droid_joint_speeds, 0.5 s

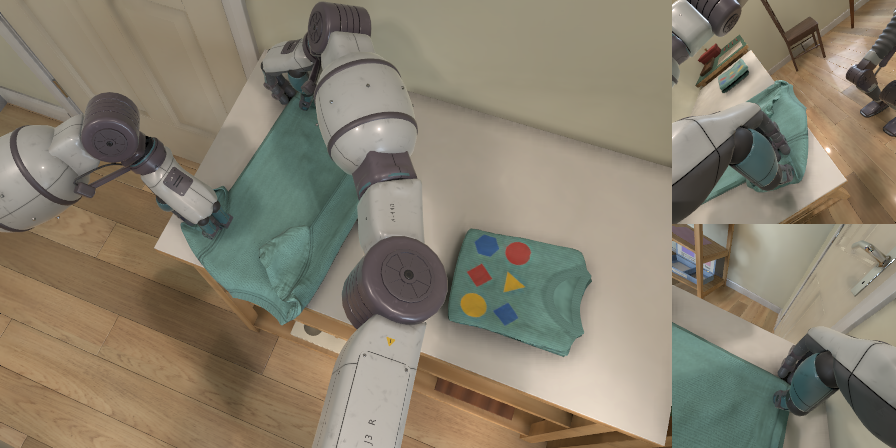R joints 117 -3 -74 36 98 -69 -50, 933 195 801, -2 -4 -100, 13 99 -4, 23, tips 21 36 154, 30 80 155, 6 79 155. L joints 82 58 -42 115 97 -85 -45, 616 239 804, 0 10 -100, 4 99 10, 17, tips 21 -39 153, 29 -78 155, 6 -75 155. Torso joints 281. Base. Camera 360 -210 1743, 34 21 -92, 40 -91 -6

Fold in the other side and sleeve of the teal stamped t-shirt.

[0.01, 0.04, -0.05, 0.05, 0.05, 0.02, 0.01, 0.96, 0.000, 0.016, 0.000, 0.000, -0.017, 0.000, 0.000, -0.020, 0.000, 0.00, -0.02, -0.01, 0.01, -0.02, 0.00, 0.02, 0.99, 0.000, -0.013, 0.000, 0.000, 0.018, 0.001, 0.000, 0.018, -0.001, 0.002, 0.000, 0.000, 0.000]
